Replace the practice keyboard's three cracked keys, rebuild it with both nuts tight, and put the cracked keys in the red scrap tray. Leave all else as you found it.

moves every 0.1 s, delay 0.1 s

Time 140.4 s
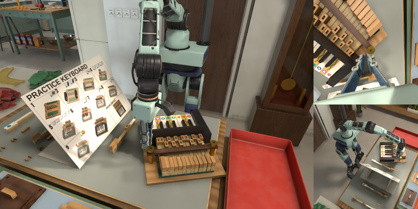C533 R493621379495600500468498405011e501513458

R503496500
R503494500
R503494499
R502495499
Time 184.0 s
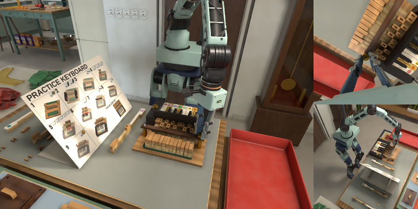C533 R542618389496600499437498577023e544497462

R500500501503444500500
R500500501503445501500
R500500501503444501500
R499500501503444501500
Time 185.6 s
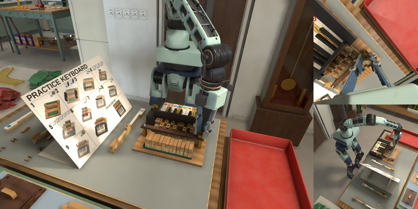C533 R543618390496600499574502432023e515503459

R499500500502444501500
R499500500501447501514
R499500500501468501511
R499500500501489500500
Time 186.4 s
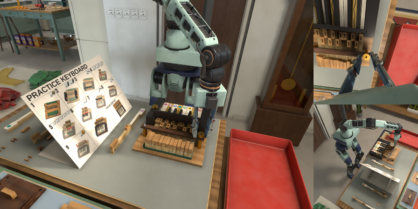C533 R542619390496600500600504493034e510507458

R501500500498555500500
R500500501498556499500
R500500500498556499500
R500499500499555499500
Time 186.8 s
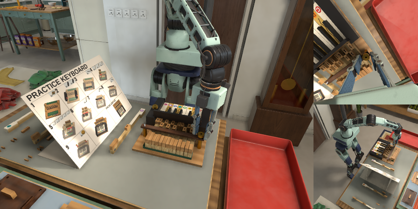C533 R542619390496600500569502428034e515503459

R500499500499555500500
R500500500498556500500
R500500500498555500500
R500500500499556499500
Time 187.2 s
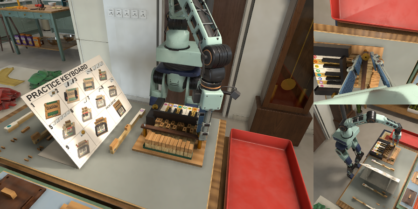C533 R542618390496600500483499402034e523499459

R500500499498556499500
R500500500498556500500
R500500501499557500500
R500500500499556499500
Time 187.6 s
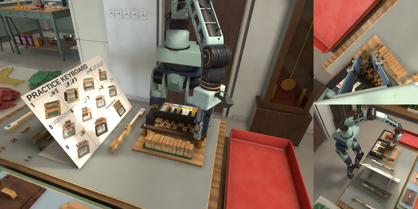C533 R542618390496600500414496448034e531498460

R500500500498555499500
R500500500498556500500
R500500500499555500500
R500500500499556500500
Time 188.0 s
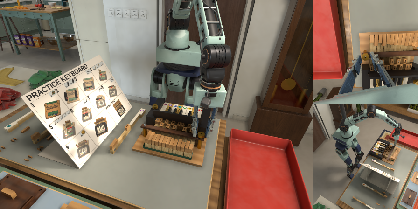C533 R542618389496600500404496529034e539497461

R500500500498556500500
R500500501498555500500
R500500501498556500500
R500501500498555500500
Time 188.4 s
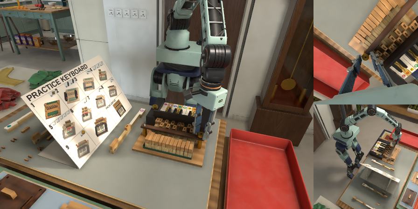C533 R542618389496600500460498591034e547497461

R500500500498555500500
R500500500498556499500e513503502
R500500500498556499500
R499500500498552500500
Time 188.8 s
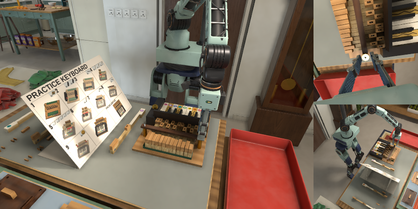C533 R542618389497600500531501595034e551499462

R501500500499532500500
R500500500500511500500
hold
R500500500
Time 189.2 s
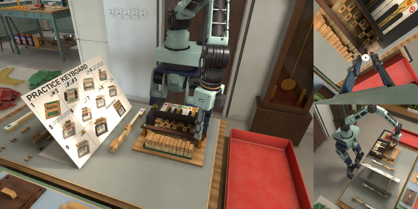C533 R542618389497600500566502575034e556500462

hold
hold
R500500500500499500477
hold
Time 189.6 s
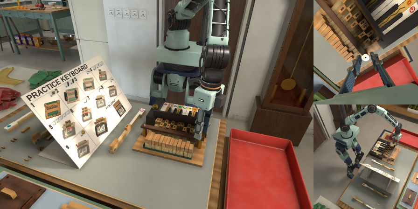C533 R543618389496600500565502576034e556500462

hold
hold
hold
hold
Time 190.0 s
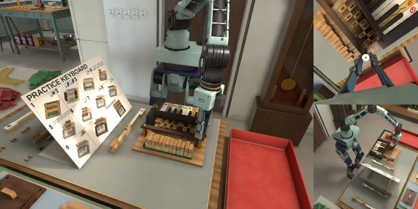C533 R542618389496600500565502576024e556500462

R500500500500488500500
R500500500501465501500
R500500500502449501500
R500500500502445500500
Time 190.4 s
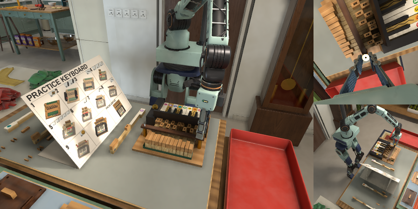C533 R542618389495600500526502597024e552499462

R500500501502444500500
R500500501502445500500
R500500501503445500500
R500500501504444500500
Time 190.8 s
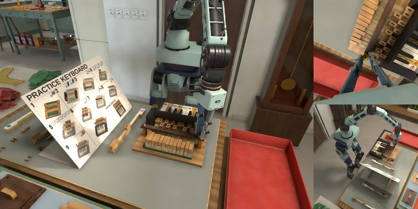C533 R542618389496600498445499583023e544497462

R500500501503444501500
R500500501503445501500
R500500501503444501500
R500500501503445501500
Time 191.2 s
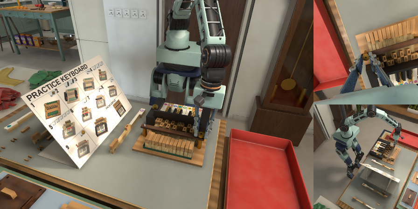C533 R542618389496600499401496515023e537497461

R499500502502444501500
R499500502502444501500
R499500501503444501500
R499500501503445501500
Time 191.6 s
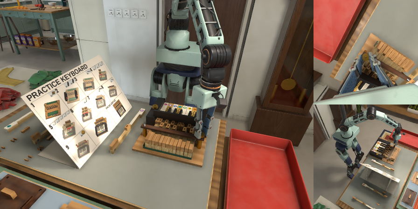C533 R543618389496600499424497435023e529498460

R499500501502445501500
R499500501502444501500
R498500501502444501500
R498500501502445501500
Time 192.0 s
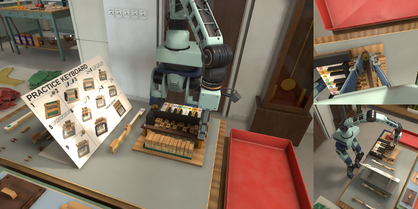C533 R543618389496600499498499400023e522500459

R498500501502445501500
R498500500502445501500
R498500500502444501500
R498500500503444501500
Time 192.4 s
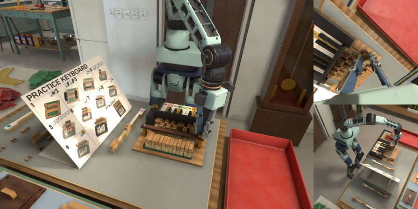C533 R543618390496600499574502433023e515503459

R498500500503445501500
R498500500502444501500
R499500500501456501515
R499500500501480501511
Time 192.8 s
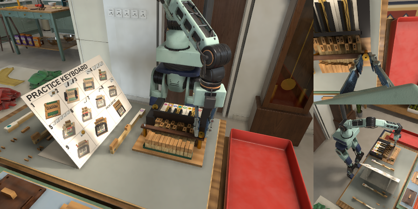C533 R542618390497600499600503497023e510506458

hold
R501500499500500500500
R501500500499513500500
R500500500499535499500
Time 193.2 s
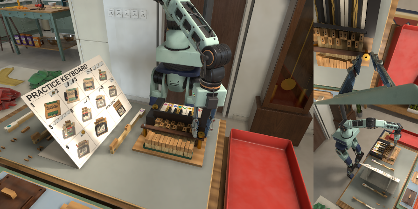C533 R542618390496600500600504500034e510506458

R500500500499550499500e509493501
R500500500499556500500
R501500500498556500500
R501499500498555500500
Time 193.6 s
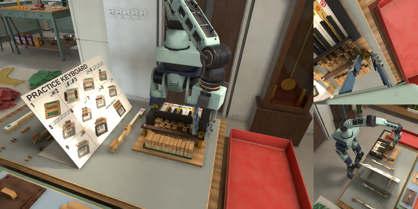C533 R542618389496600500577503436034e513504458

R500500500498555499500
R500500499498556499500
R500500500499556499500
R500500500499556500500
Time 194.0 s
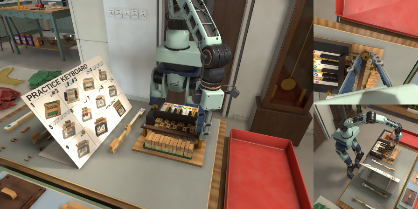C533 R542618389496600499503500400034e520500459

R500500500499555500500
R500500500498556500500
R500500500498556500500
R500500501498555499500
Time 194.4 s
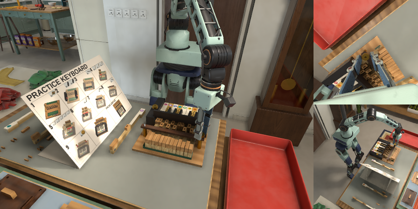C533 R542618389496600500427497432034e528498460

R500499500498555499500
R500500500498556499500
R500500500499556500500
R500500501499556500500
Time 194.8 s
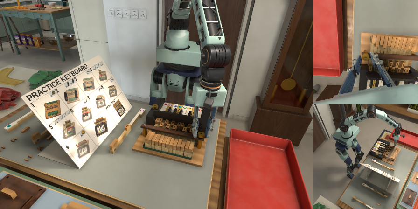C533 R542618389496600500402496520034e537497461

R500500500498556500500
R500500500498556500500
R500500500498555499500
R500501500498556499500
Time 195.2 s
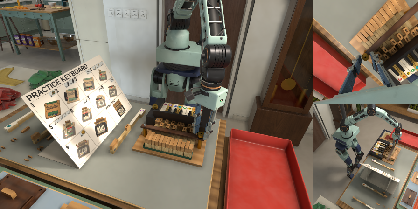C533 R542618389496600500449498586034e545497461

R500501501498556500500
R500500500498555500500
R500500500498556500500
R500500500498556500500
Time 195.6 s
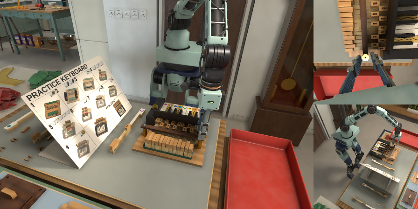C533 R542618389496600500521501598034e551498462

R500500500499543500500
R500500500499521500500
hold
R500500500500500500500
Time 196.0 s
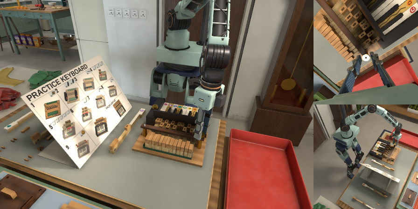C533 R542618389496600499566503575034e557500463

hold
R500500500
R500500500500500500477
hold
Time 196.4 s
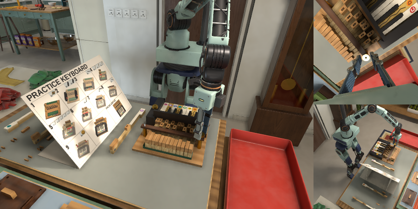C533 R542618389496600500566503575033e556500462

hold
hold
R500499500
hold
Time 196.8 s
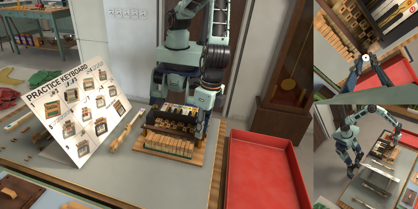C533 R542618389496600500566503575023e556500462

R500499500500487500500
R500499500501464500500
R500499500502449500500
R500499500502445500500
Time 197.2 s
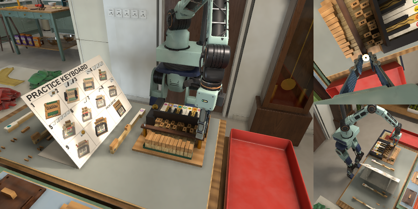C533 R542618389496600499525502597023e552498462

R501499500502445500500
R501499501503444500500
R501499501503445500500
R501500501503444500500
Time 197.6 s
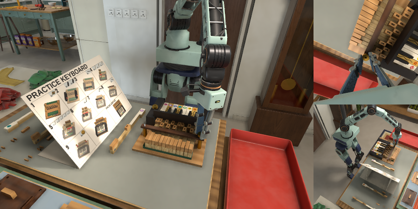C533 R542618389496600499445499583023e545497462

R501500501503444501500
R500500502503445501500
R500500502503445501500e478501498
R500500502503444501500
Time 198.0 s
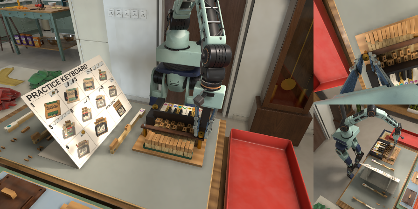C533 R542618389496600499401496514023e536497461

R500500502503444501500
R499500502503443501500
R499500502503444501500
R499500502503444501500
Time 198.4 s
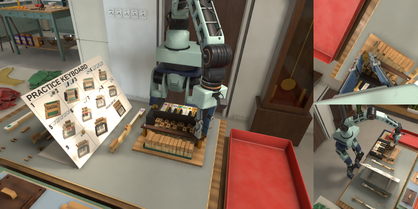C533 R543618389496600499424497435023e528498460

R498500502502444501500
R498499501502444501500
R498499501502444501500
R498500501502445501500
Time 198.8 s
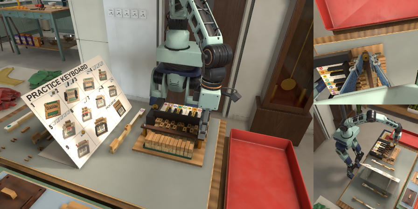C533 R543618389496600499499499400023e521500459

R498500500502445501500
R498500500502444501500
R498500500502444501500
R498500499502445501500
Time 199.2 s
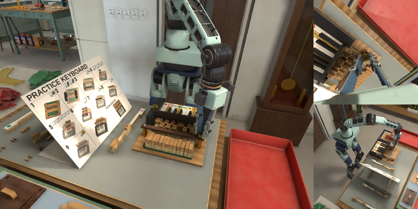C533 R543618390496600499566502425023e516502459

R498500499502444501500
R498500499502444501500
R498500499501457501515
R499500499500479501511
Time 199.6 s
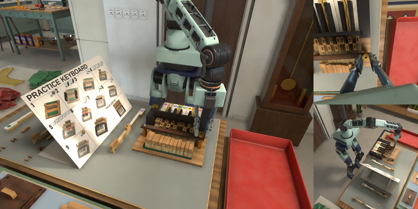C533 R542618390497600500600503497023e510506458

hold
hold
R500500500500513500500
R500500500500535500500
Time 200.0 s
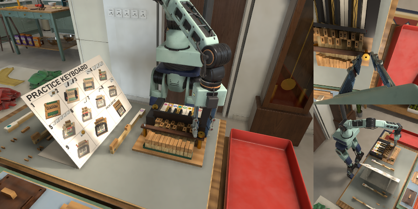C533 R542618390496600499600504505034e509507458

R501500500499551499500
R500500500498556499500
R500500501498556499500
R500500500499555500500
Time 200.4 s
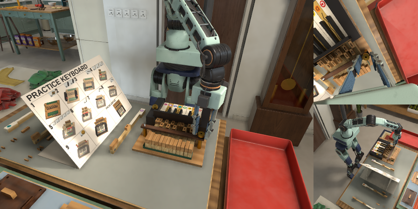C533 R542618390496600499569502428034e515502459

R500500500499555500500
R500499500498556500500
R500500501498556499500
R501500500498556499500
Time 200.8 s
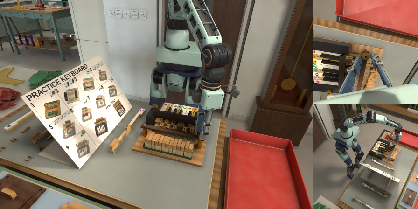C533 R542618390496600499492499400034e522499460

R500500499499556500500
R500500500499555500500e514498500
R500500500498555499500
R499500500498556499500
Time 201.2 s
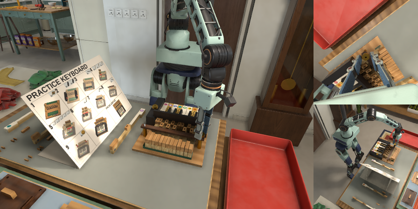C533 R542618389496600500420497440034e529498460

R500499500499556500500
R501500500499556500500
R500500500498556500500
R500500501498556500500
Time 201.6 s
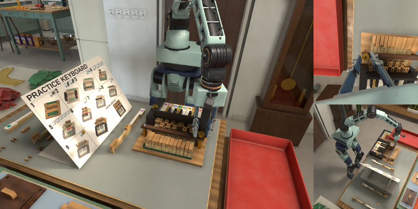C533 R542618389496600500402496519034e537497461

R500500500498556499500
R500501500498555499500
R499500500498556500500
R500500501498555500500
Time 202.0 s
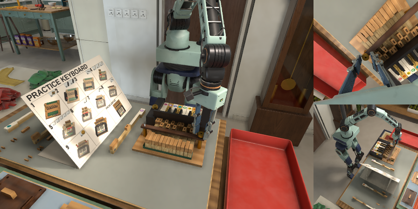C533 R542618389497600500441498581034e542497461

R500500500498555500500
R500500500499555500500
R500500500498556500500
R500500500498556500500
